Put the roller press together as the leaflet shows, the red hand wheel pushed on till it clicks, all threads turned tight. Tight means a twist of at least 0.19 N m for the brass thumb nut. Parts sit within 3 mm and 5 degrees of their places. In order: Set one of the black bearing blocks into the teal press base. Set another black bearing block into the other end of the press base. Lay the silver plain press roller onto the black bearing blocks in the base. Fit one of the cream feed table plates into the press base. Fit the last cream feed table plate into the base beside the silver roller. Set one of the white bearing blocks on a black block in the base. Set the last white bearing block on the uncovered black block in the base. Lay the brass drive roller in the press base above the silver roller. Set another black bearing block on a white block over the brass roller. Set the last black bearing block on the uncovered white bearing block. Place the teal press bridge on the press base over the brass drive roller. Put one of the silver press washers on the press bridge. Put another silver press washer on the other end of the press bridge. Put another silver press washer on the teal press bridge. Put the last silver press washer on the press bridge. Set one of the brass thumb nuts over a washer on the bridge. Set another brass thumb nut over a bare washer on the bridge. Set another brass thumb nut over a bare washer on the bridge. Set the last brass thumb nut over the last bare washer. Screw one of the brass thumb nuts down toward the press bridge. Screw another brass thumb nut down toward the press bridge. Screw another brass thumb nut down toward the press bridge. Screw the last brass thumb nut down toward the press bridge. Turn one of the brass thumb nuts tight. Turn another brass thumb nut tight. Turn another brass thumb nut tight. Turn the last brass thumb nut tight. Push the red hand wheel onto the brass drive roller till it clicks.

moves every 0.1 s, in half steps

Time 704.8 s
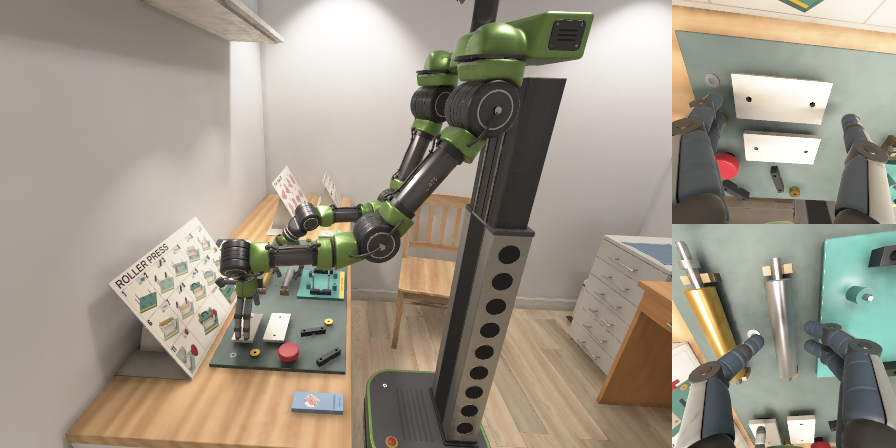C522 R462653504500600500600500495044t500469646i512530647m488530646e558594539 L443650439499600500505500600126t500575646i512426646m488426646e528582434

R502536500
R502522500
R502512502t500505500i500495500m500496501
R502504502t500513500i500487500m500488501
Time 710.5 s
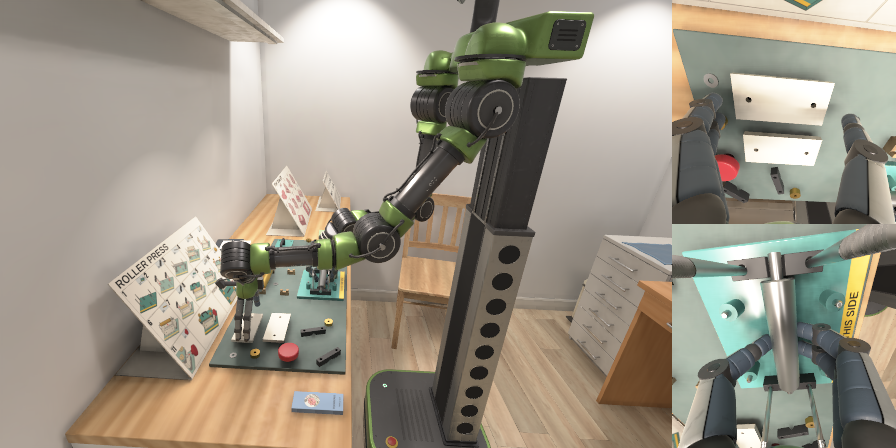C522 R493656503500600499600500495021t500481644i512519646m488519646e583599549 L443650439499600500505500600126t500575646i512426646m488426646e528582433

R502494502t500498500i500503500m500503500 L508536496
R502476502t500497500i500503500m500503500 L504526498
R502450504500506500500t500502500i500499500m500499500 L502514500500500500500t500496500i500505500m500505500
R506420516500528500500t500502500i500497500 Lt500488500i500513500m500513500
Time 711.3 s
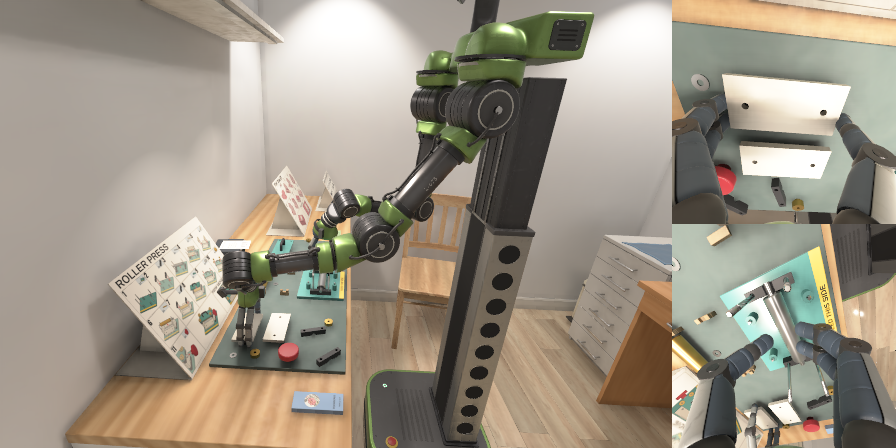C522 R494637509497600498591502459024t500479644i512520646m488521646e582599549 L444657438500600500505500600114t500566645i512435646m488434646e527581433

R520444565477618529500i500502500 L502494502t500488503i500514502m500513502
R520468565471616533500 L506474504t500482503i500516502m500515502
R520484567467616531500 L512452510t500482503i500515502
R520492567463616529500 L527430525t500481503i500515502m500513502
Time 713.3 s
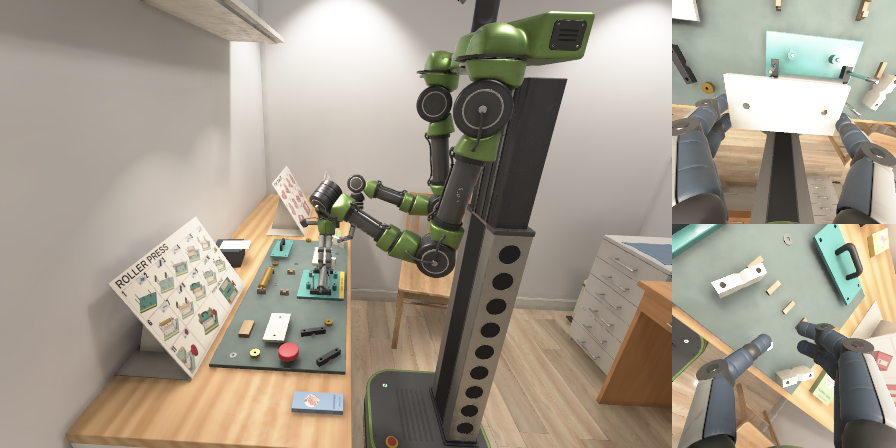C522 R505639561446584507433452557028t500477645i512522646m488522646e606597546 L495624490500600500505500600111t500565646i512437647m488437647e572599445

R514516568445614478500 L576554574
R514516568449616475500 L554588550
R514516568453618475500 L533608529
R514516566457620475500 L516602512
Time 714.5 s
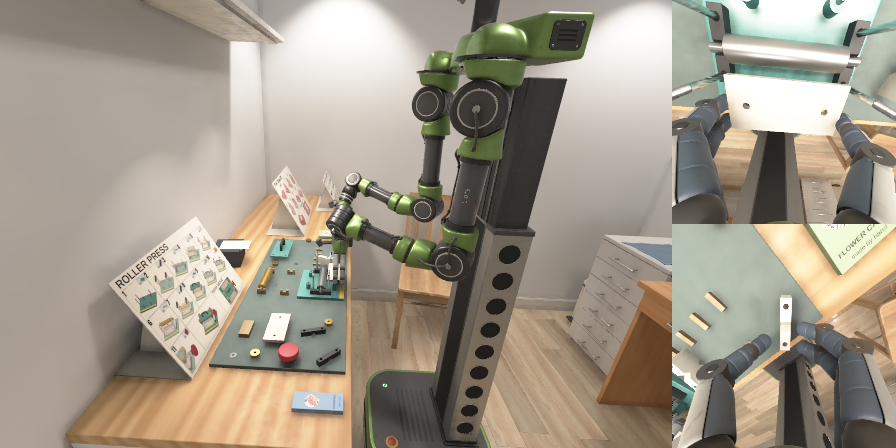C522 R511646586497600502565501576028t500477645i512522646m488522646e592599547 L507647502500600501505499600111t500565646i512437647m488437647e581599441

hold
hold
hold
hold
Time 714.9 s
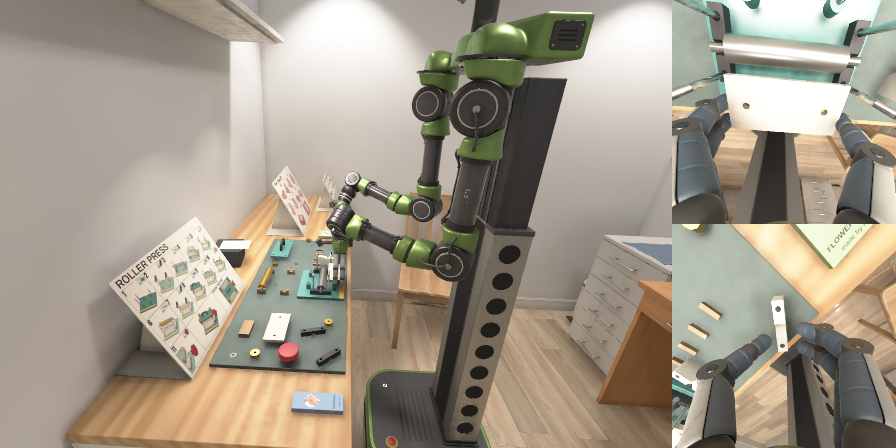C522 R511646588500600500571500570028t500477645i512522646m488522646e591599547 L507647502500600501505499600111t500565646i512437647m488437647e581599441

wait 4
R502500498 L502500498
hold
hold
L498506496500500502500
R502498498 L496512494498500504500
L498516494
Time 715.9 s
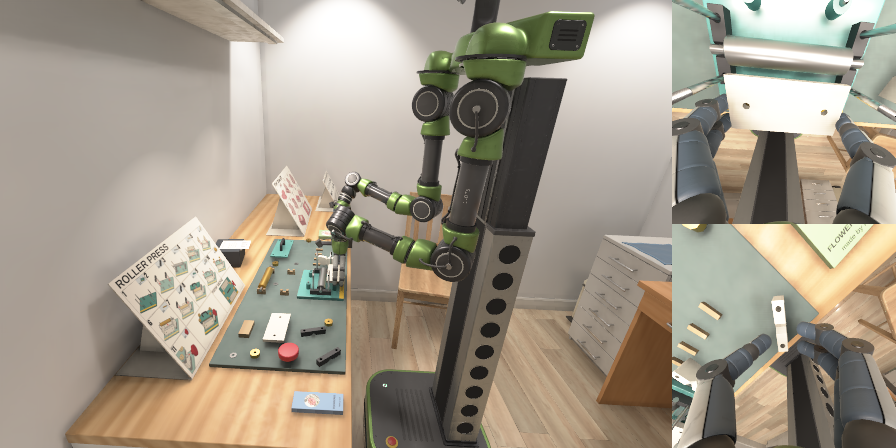C522 R511646587500600500571500570028t500477645i512522646m488522646e592599547 L507648501499600500505500600111t500565646i512437647m488437647e581599441

L500512496
L500510498
L500508500
L502510500
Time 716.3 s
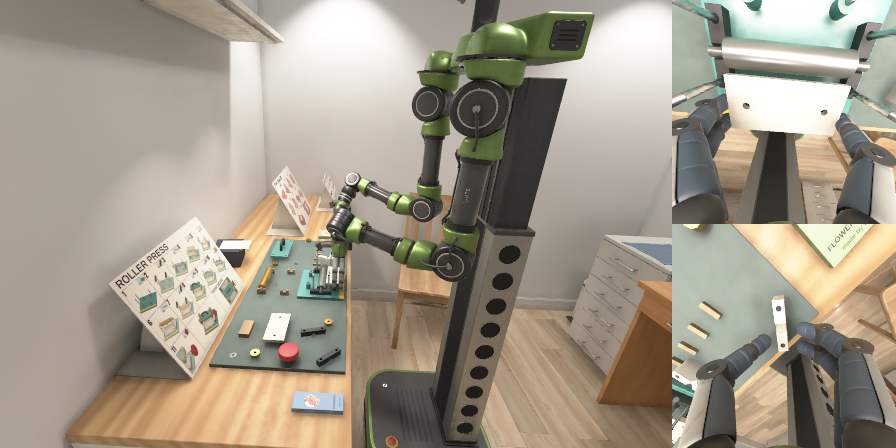C522 R511646587500600500571500570028t500477645i512522646m488522646e592599547 L506650501498600500505500600111t500565646i512437647m488437647e581599441

L502512500
L502512498
L502508498
L502504498
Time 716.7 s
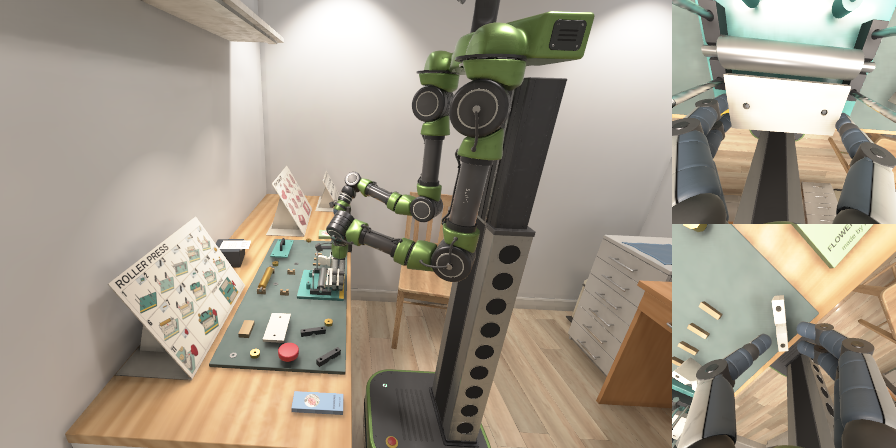C522 R511646587500600500571500570028t500477645i512522646m488522646e592599547 L506652501498600500505500600111t500565646i512437647m488437647e581599441

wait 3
Lt500490502i500508502m500506501
L502498498t500499500i500500501m500500501
Lt500502500i500498500m500498500
L502494498t500503500i500498500m500498500
L502476498t500503501i500497500m500497500
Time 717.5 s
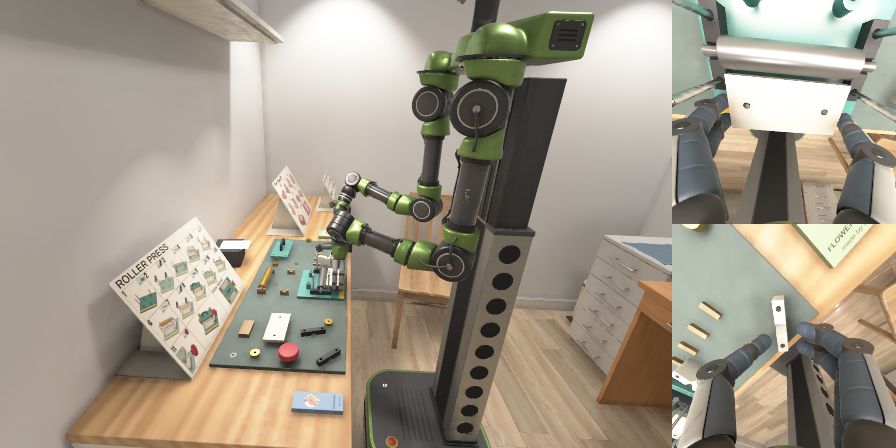C522 R511646587500600500571500570028t500477645i512522646m488522646e592599547 L507651501498600500505500600116t500569645i512435647m488435647e582599441

L502452498t500505500i500494500m500494500
L502422500t500503500
L498402496t500503500i500495500m500495500
L483402476t500503500i500496500m500496500
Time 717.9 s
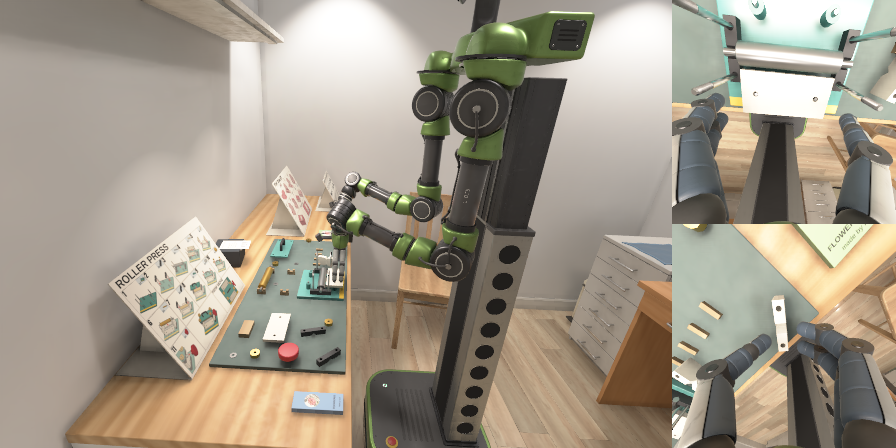C522 R511646587500600500571500570028t500477645i512522646m488522646e592599547 L506640501498600500505500600126t500573646i512428647m488428647e581599441

L464416449
L442444420
L425468400500500498500
L415484388
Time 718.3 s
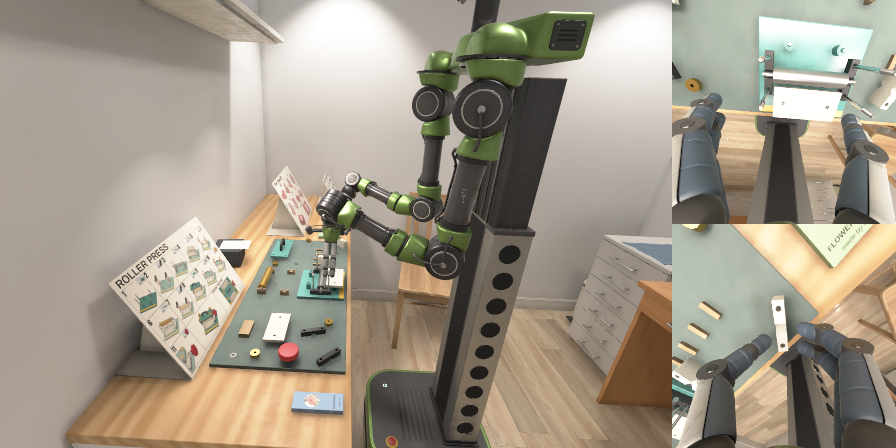C522 R511646587500600500571500570028t500477645i512522646m488522646e592599547 L499631491498600500505500600126t500575646i512426647m488426647e576599443

L413494383
L410500381
L412508381
L413522383
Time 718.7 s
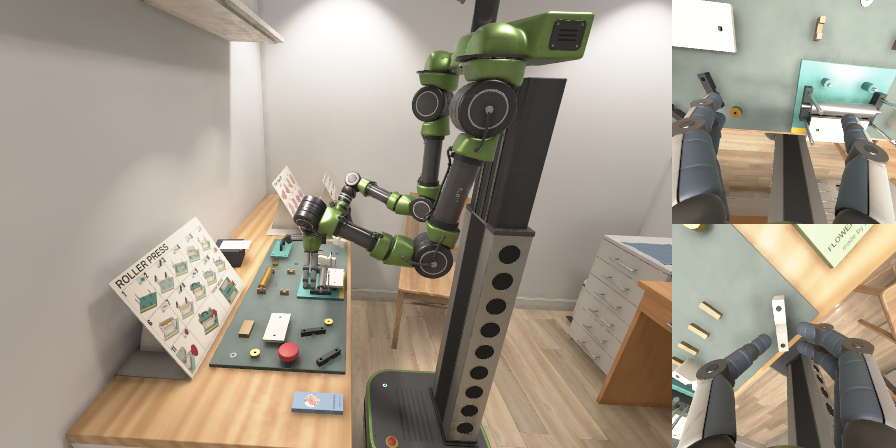C522 R511646587500600500571500570028t500477645i512522646m488522646e592599547 L483632471499600501505499600126t500575646i512426647m488426647e567598443

L417538386
L419552390
L421562394498500500500
L421568396
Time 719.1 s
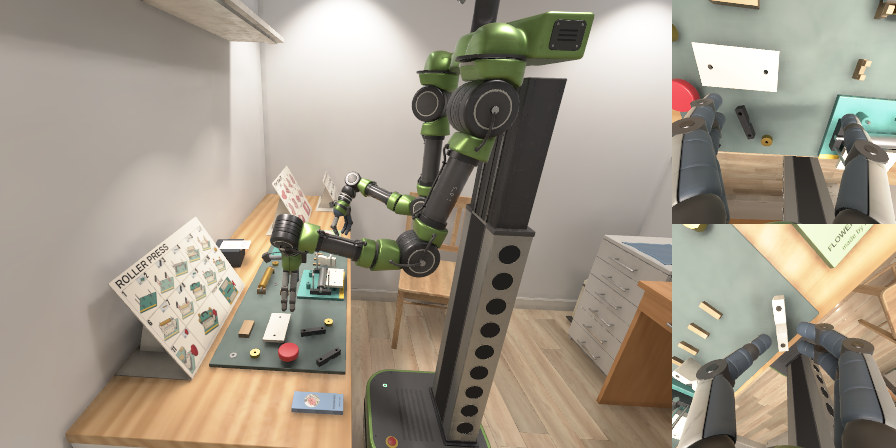C522 R511646587500600500571500570028t500477645i512522646m488522646e592599547 L470640454500600500505500600126t500575646i512426647m488426647e556596440

L425566400
L439556416
L454542435
L473526461
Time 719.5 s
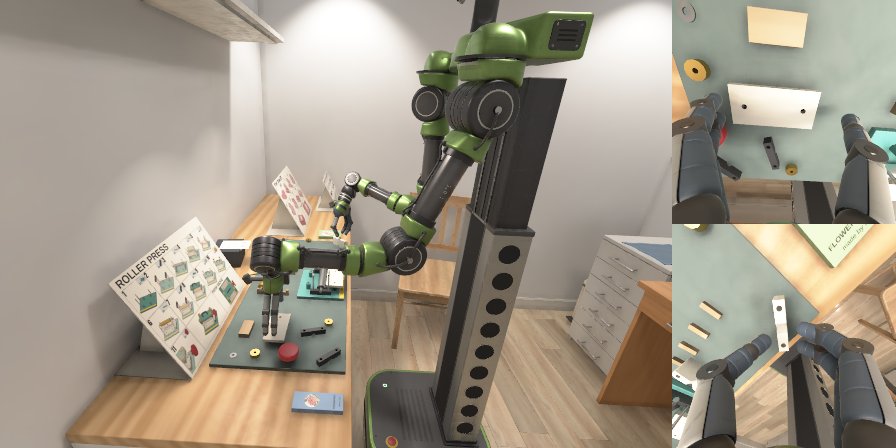C522 R511646587500600500571500570028t500477645i512522646m488522646e592599547 L460649441500600500505500600126t500575646i512426647m488426647e545592436

hold
L496502492
L502500498500500500500
hold
hold
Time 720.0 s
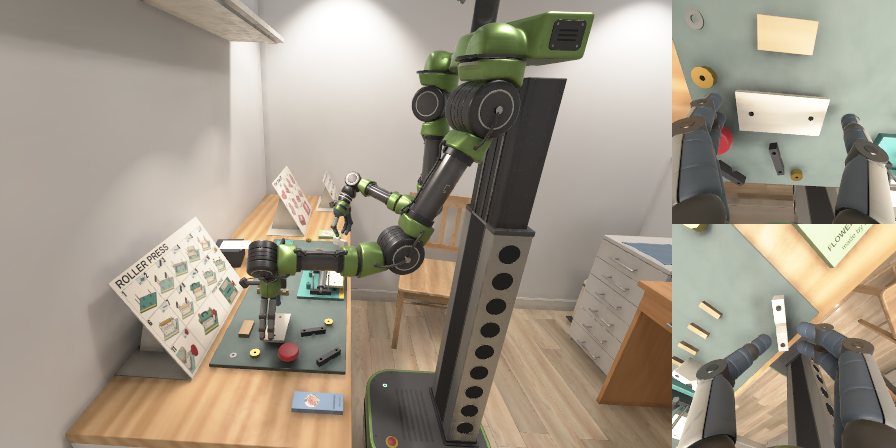C522 R511646587500600500571500570028t500477645i512522646m488522646e592599547 L459650440500600500505500600126t500575646i512426647m488426647e543591435

hold
L504512498
L506526496
L506536496
L504536496
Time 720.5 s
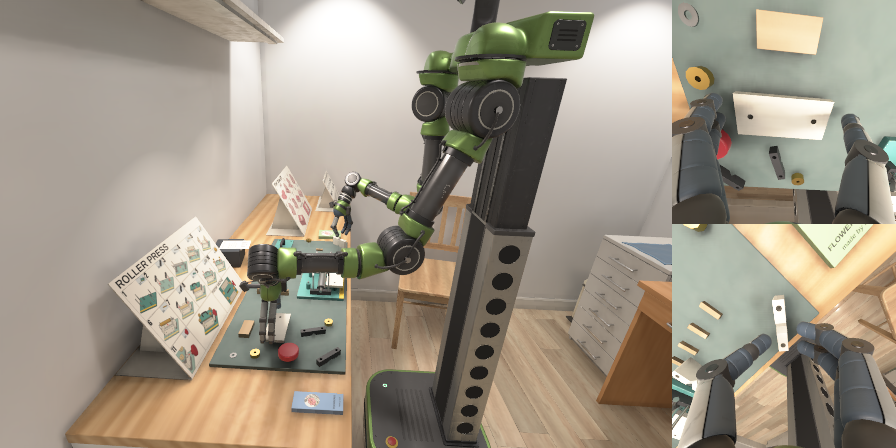C522 R511646587500600500571500570028t500477645i512522646m488522646e592599547 L459653439500600500505500600126t500575646i512426647m488426647e544591435

L504526498
Lt500496500i500504500m500504500
L502506500t500488500i500512500m500512500
Li500512500
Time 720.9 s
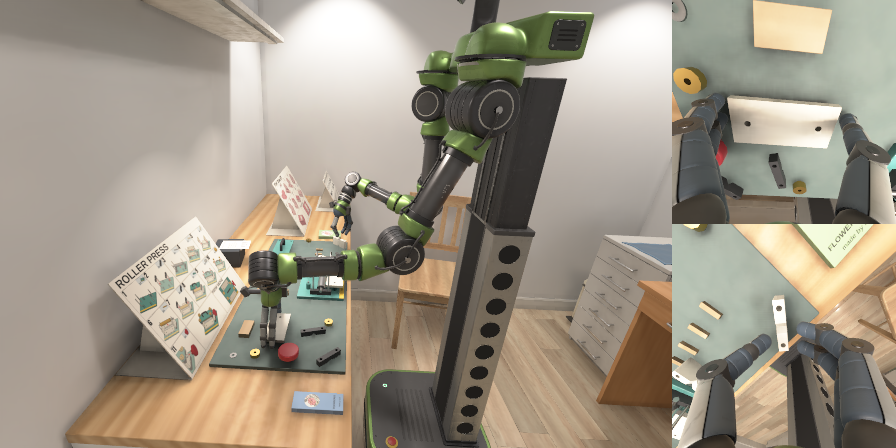C522 R511646587500600500571500570028t500477645i512522646m488522646e592599547 L459656439500600500505500600123t500571646i512431647m488431647e543591435

L502502500t500492500i500506500
Lt500498501i500501501m500500501
Lt500491503i500506502m500505502
L502494500t500484504i500513503m500512503
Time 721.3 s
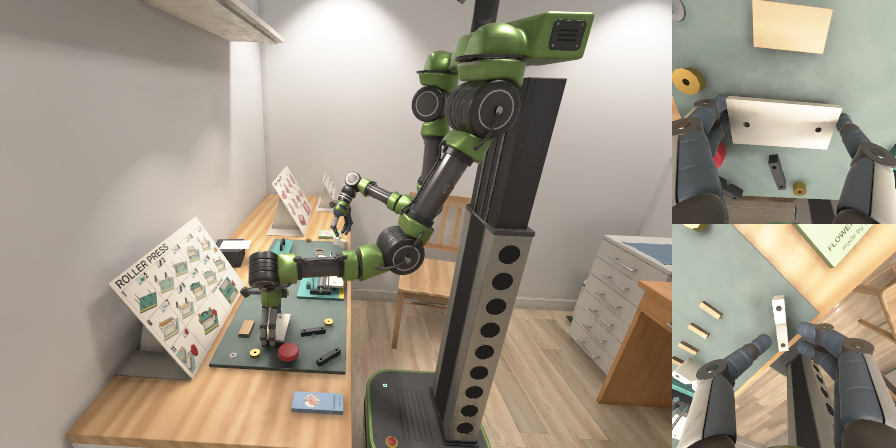C522 R511646587500600500571500570028t500477645i512522646m488522646e592599547 L459657439500600500505500600114t500566646i512435647m488435647e543591435

L502476502m500512503
L504452506t500484502i500515502m500514502
L509424524
L515408546
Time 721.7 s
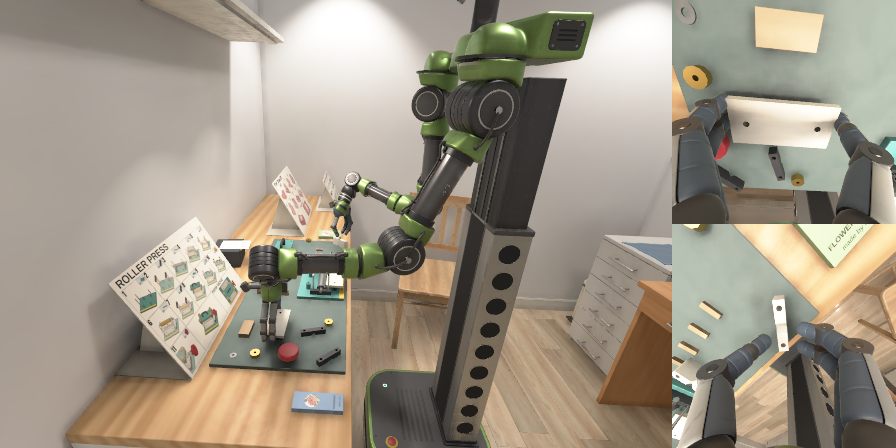C522 R511646587500600500571500570028t500477645i512522646m488522646e592599547 L459653440500600500505500600111t500564647i512436647m488436648e544591435

L524408573
L531414595
L535424611
L538428619
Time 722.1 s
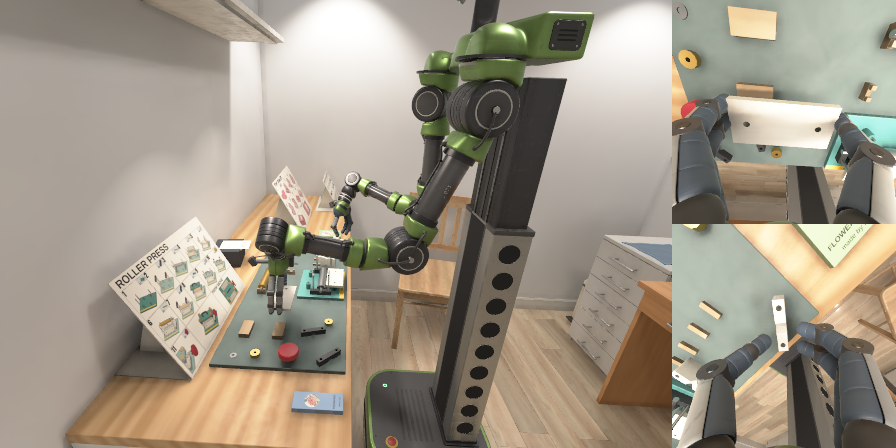C522 R511646587500600500571500570028t500477645i512522646m488522646e592599547 L463637453499600500505500600111t500564646i512436647m488436647e548593439

L540436623
L540442625
L540454629
L542466631
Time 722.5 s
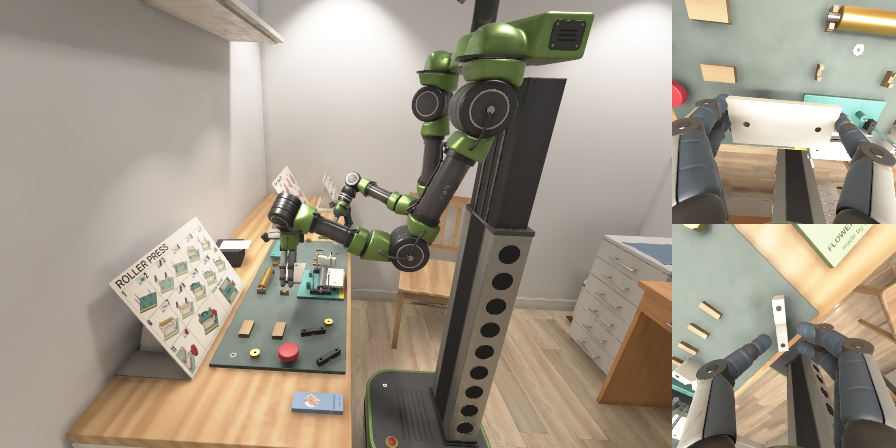C522 R511646587500600500571500570028t500477645i512522646m488522646e592599547 L469628472500600499505501600111t500564646i512436647m488436647e551594445

L542478635
L542488633
L540514623
L535544607
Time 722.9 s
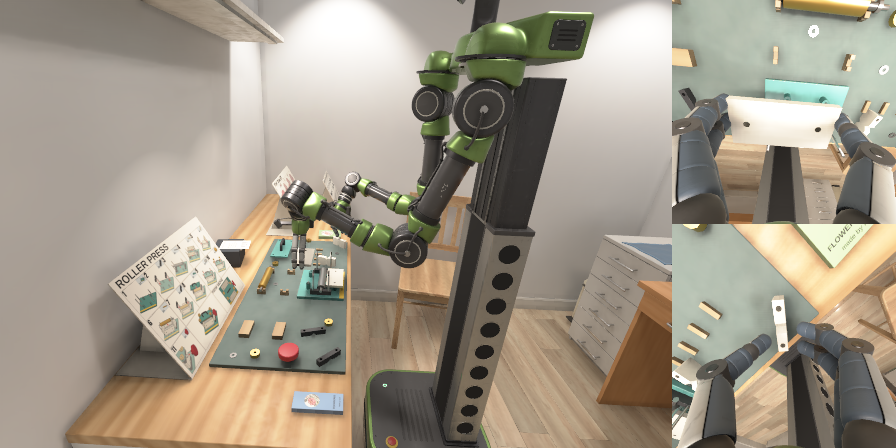C522 R511646587500600500571500570028t500477645i512522646m488522646e592599547 L475626493500600499505501600111t500564646i512436647m488436647e553594450

L526580573
L515604542
L509602518
L504584504
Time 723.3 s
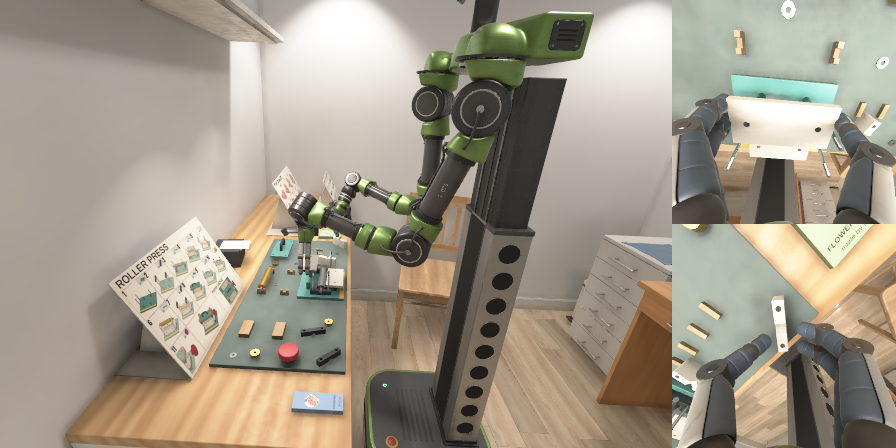C522 R511646587500600500571500570028t500477645i512522646m488522646e592599547 L478640503500600499505501600111t500564646i512436647m488436647e556595452

L504554500
hold
L502510498
hold
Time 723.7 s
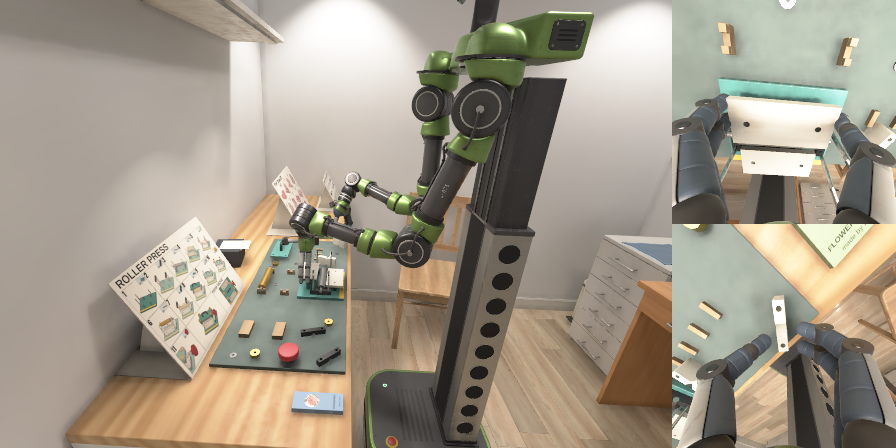C522 R511646587500600500571500570028t500477645i512522646m488522646e592599547 L478647503500600500505500600111t500564646i512436647m488436647e557595451

hold
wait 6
L500504498500500498500
L498508498
L498510498
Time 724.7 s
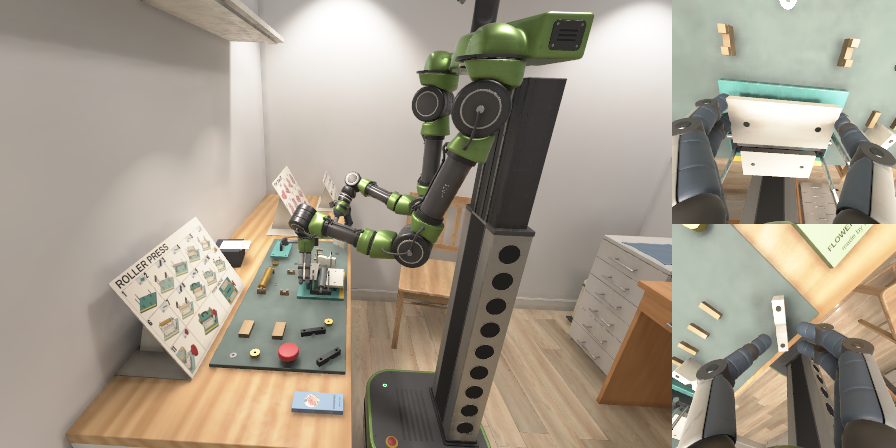C522 R511646587500600500571500570028t500477645i512522646m488522646e592599547 L478647503500600500505500600111t500564646i512436647m488436647e556595452

L500510500
L502510500
L502508500
L502510498
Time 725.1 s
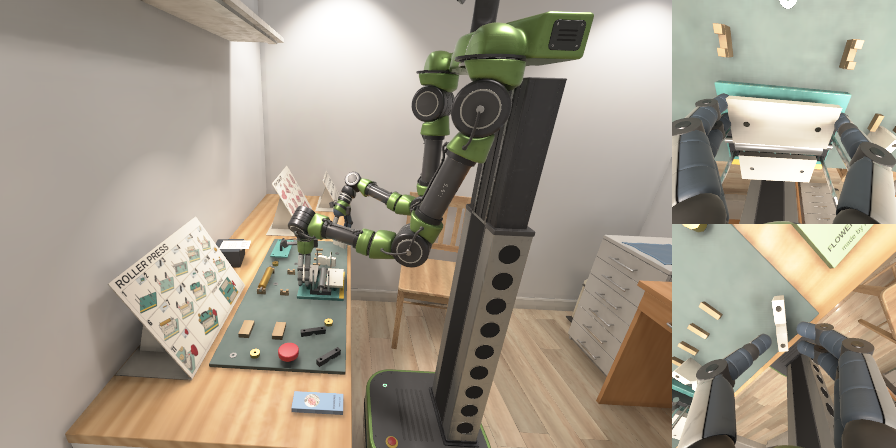C522 R511646587500600500571500570028t500477645i512522646m488522646e592599547 L478649503501600500505500600111t500564646i512436647m488436647e556595452

L502512498
L502512498
hold
L502508498
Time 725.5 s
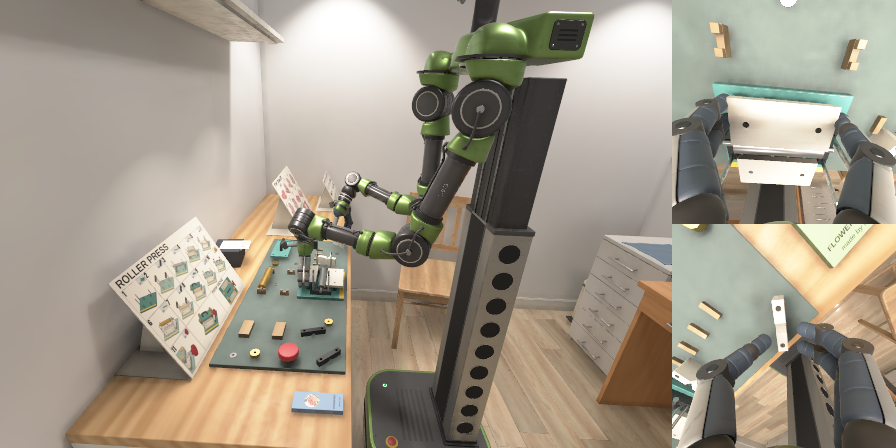C522 R511646587500600500571500570028t500477645i512522646m488522646e592599547 L477651503501600500505500600111t500564646i512436647m488436647e556595452

hold
hold
hold
L502498498
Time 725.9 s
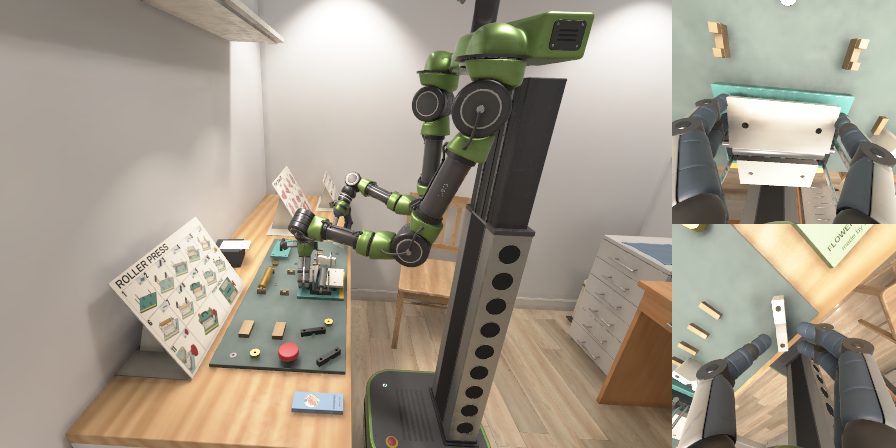C522 R511646587500600500571500570028t500477645i512522646m488522646e592599547 L477651503501600500505500600111t500564646i512436647m488436647e556595452

L502496498
L504494498
hold
L506496498
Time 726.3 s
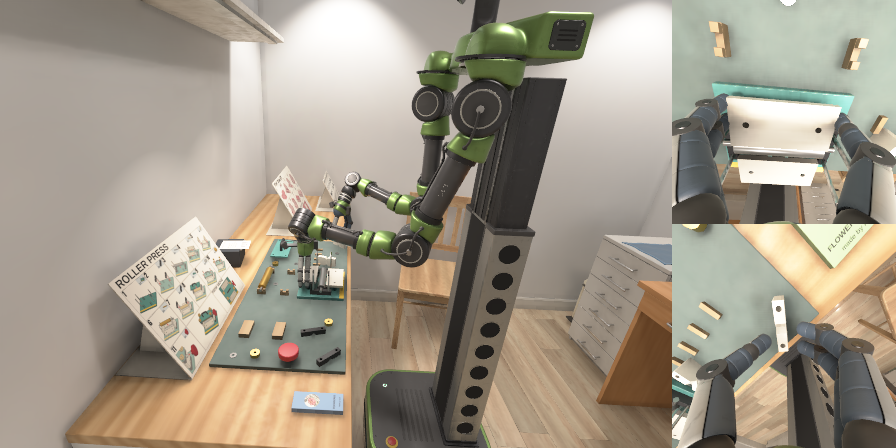C522 R511646587500600500571500570028t500477645i512522646m488522646e592599547 L478651503501600500505500600111t500564646i512436647m488436647e556595452

hold
L504500498
L504502498
L502504498
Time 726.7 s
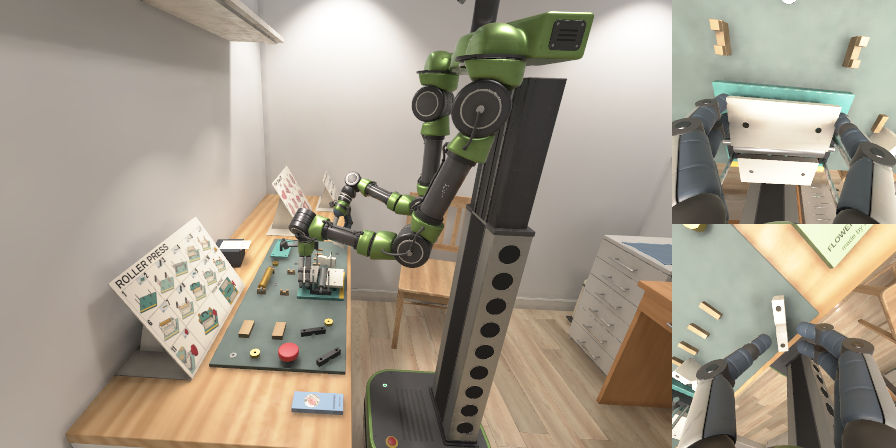C522 R511646587500600500571500570028t500477645i512522646m488522646e592599547 L478651503501600500505500600111t500564646i512436647m488436647e556595451

L502504498
L502506498
hold
hold
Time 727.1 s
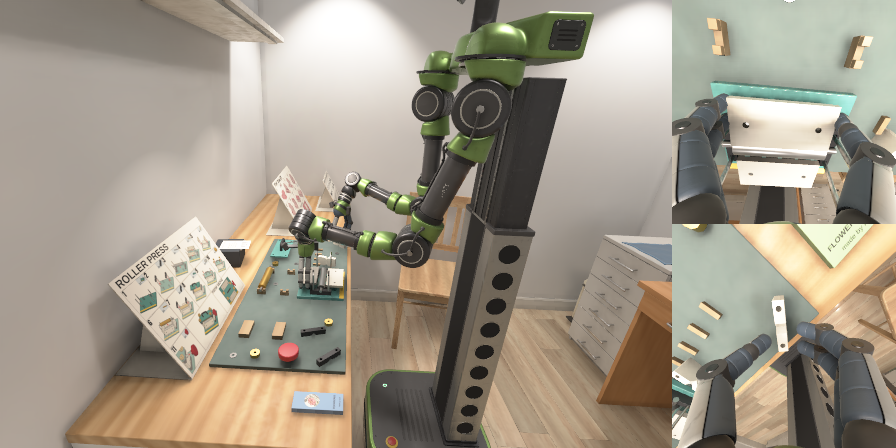C522 R511646587500600500571500570028t500477645i512522646m488522646e592599547 L478652503501600500505500600111t500564646i512436647m488436647e557595451

L502500500
hold
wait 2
R500510496 Lt500492502i500507502m500507502
R500522492 L502496498t500501500i500500501m500500501
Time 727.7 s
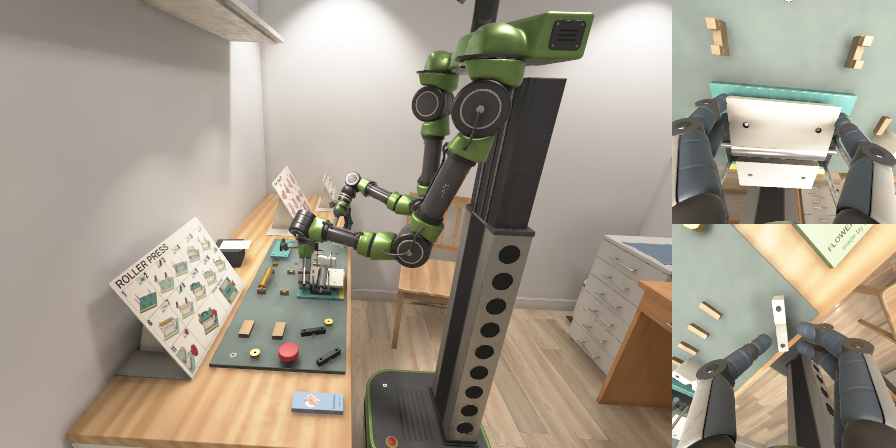C522 R511646587500600500571500570028t500477645i512522646m488522646e592599547 L478652503501600500505500600111t500564646i512436647m488436647e556595451

R500532492 Lt500502500i500499500m500499500
R500534492 L502494498t500503500i500498500m500498500
R502532494 L502476498t500503500i500497500m500497500
R502526496 L502452498t500503500i500496500m500496500
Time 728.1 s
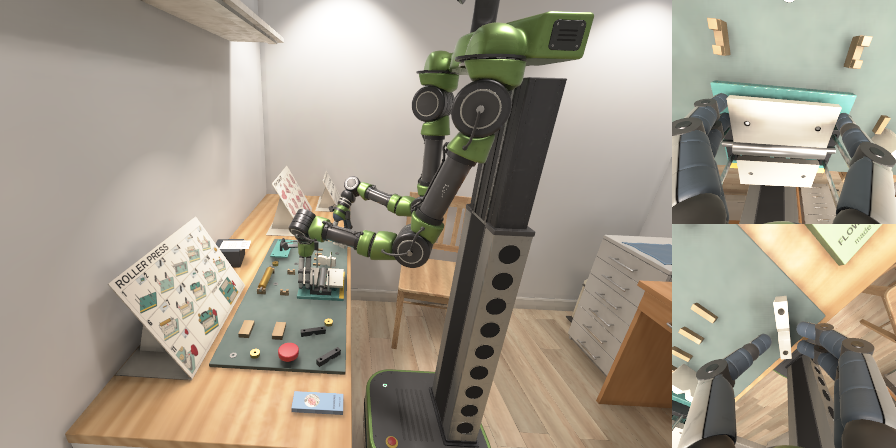C522 R511651586500600500571500570028t500477645i512522646m488522646e592599547 L478651503501600500505500600118t500568646i512433647m488433647e557595451

R502518498 L502420498t500503500
Rt500504500i500497500m500497500 L504400494t500496499i500504499m500503499
R502504500t500511500i500489500m500489500 L509398470500496500500t500489500i500511500m500510500
R502502498 L516410439500492498500m500510499
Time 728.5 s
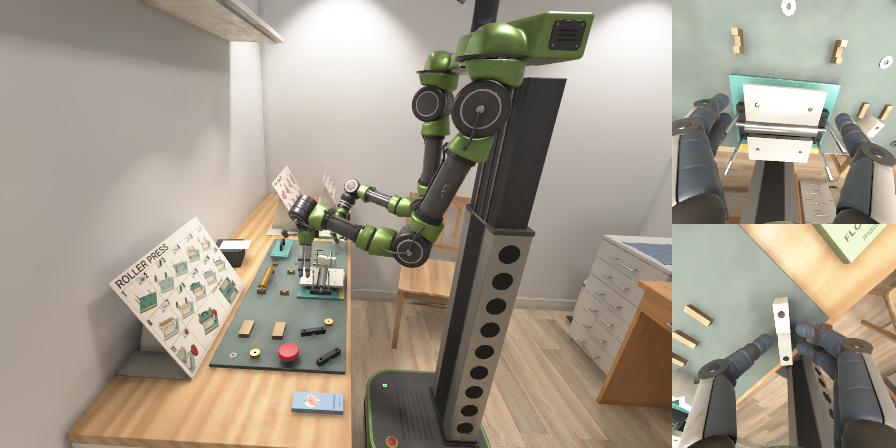C522 R511654586500600500571500570022t500481645i512520646m488519646e592599547 L478638502500600500504500600113t500565646i512436647m488435647e556595451

Rt500502499i500499500m500499500 L525436403500488498500t500488500i500511500m500510500
R502500498t500506498i500496499m500496499 L530460377500484500500t500489500i500511500m500510500
Rt500510495i500493497m500493497 L534482361500482500500t500489500i500511500m500511500
R502496496t500513495i500490497m500490497 L536496355500482500500t500489500i500511500m500511500
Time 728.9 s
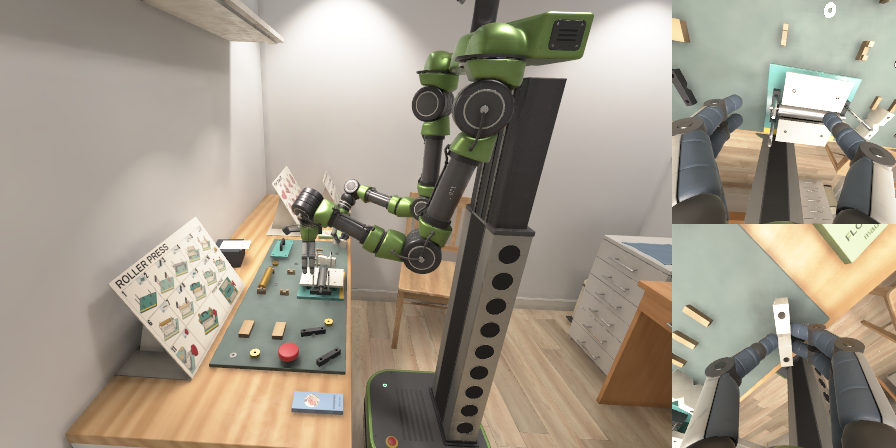C522 R511654586500600500571500570011t500487644i512514646m488514646e592599547 L482630485500600501497499600086t500552646i512449647m488448647e563597446

R499478480500496500500 L536512353498482500500t500489500i500511500m500511500
R495458458500488500500t500510496i500491497m500491497 L536530357498482500500t500489500i500511500m500511500
R490444424500476500500 L534552365498484500500t500489500i500512500m500511500
R485440394500466500500 L532572373498484500500t500488500i500512500m500512500
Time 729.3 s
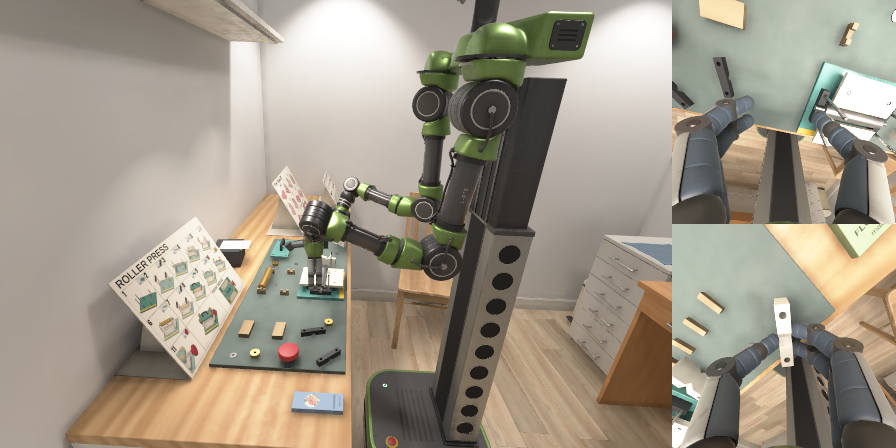C522 R510651583500600500569500573009t500488644i512514646m488514646e594599546 L486632466500600501488499599064t500540646i512460647m488459647e573599441

R482442372500460500500 L531586381498486500500t500488500i500512500m500512500
R480442363498456500500 L529590389498486500500t500488500i500512500m500512500
R480442359498454500500 L525578409498488500500t500494500i500506500m500511500
R480442359498454500500 L520560429498490500500t500495500i500506500m500506500
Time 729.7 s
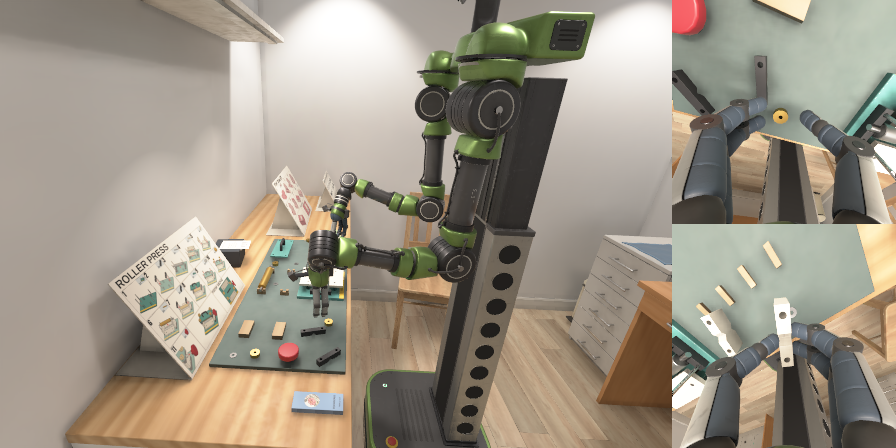C522 R506641561500600501549499587009t500488644i512514646m488514646e596599548 L491646445500600501480499598035t500526646i512474647m488474647e579599441

R480442359498454500500 L513538458t500498499i500502499m500502499
R480442359498454500500 Lt500493498i500506499m500503499
R480442357498454500500 Lt500499500i500502500m500502500
R480444359498456500500
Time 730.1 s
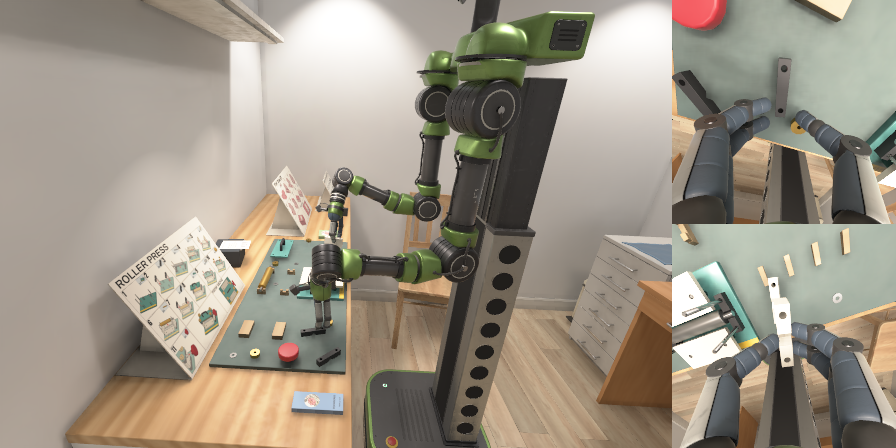C522 R503632539500600501526499596009t500488644i512514646m488514646e591599551 L493651440500600500477500597026t500521645i512478646m488478646e581599441

R482452370498460500500
R485462390498466498500
R490476426498476500500
hold
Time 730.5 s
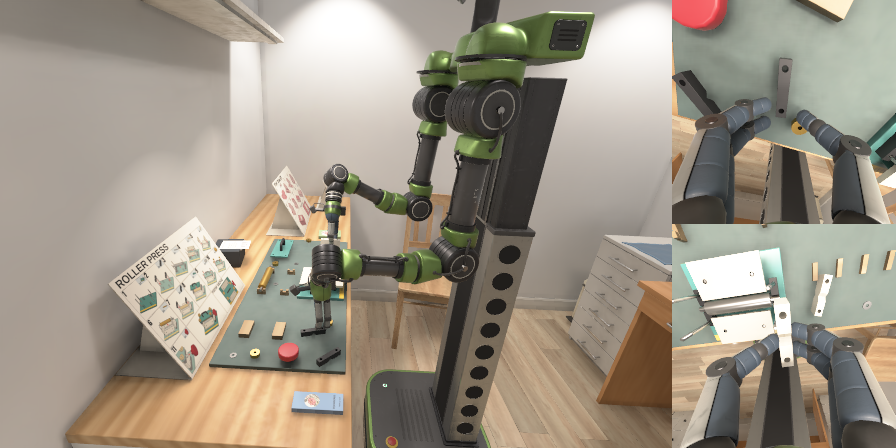C522 R500626521500600501507499600009t500488644i512514646m488514646e581599551 L493651440500600500477500597028t500523646i512478647m488478647e581599441

R502494484498494500500
R502496496
hold
hold
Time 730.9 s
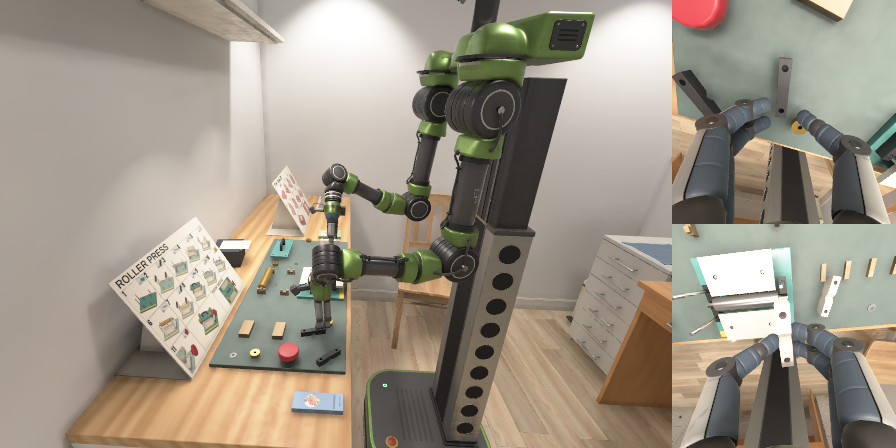C522 R500625519500600500505500600009t500488644i512514646m488514646e580599550 L493651440500600500477500597028t500523646i512478647m488478647e581599441

hold
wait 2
Rt500509497i500491496m500490496
hold
hold
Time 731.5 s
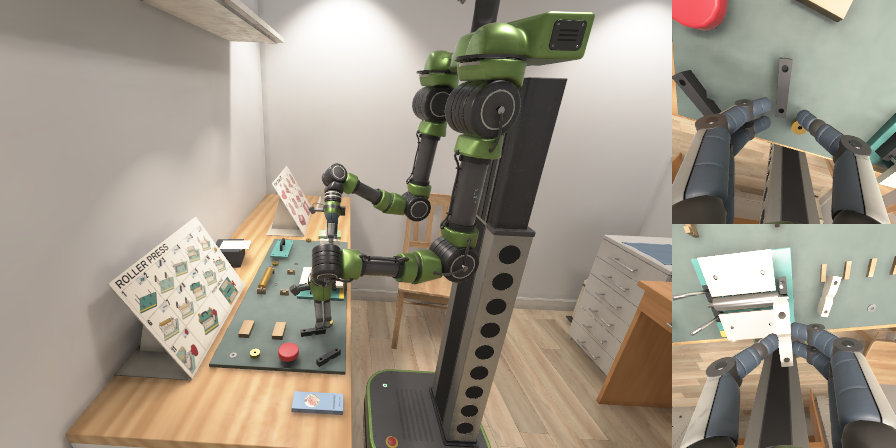C522 R500625519500600500505500600009t500487644i512514646m488514646e580599550 L493651440500600500477500597028t500523646i512478647m488478647e581599441

hold
hold
R502500502
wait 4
R498500500
